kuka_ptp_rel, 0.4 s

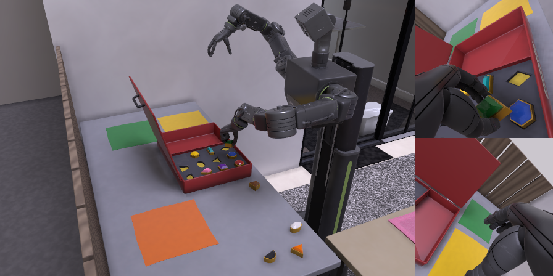R joints 46 109 -7 121 -73 82 -153, 353 -380 438, 0 0 -100, 100 0 0, 81, tips 13 -10 103, 18 89 104, 3 89 105, -11 90 102, -24 88 86. L joints 96 23 -111 119 53 -47 59, 413 -54 134, -1 1 -100, -60 80 2, 25, tips 13 -20 104, 19 -57 105, 5 -57 105, -9 -35 47, -18 -35 43. Torso joints 728. Base. Camera 861 1223 951, -22 -83 -51, -96 27 -2

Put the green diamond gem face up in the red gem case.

R: PTP_REL {A1 0.22, A2 0.03, A3 -0.38, A4 0.23, A5 -0.10, A6 -0.19, A7 0.09}
L: PTP_REL {A1 -6.80, A2 -10.94, A3 -0.71, A4 -10.45, A5 -5.23, A6 -1.14, A7 4.18}
L: GRIP(10.3)
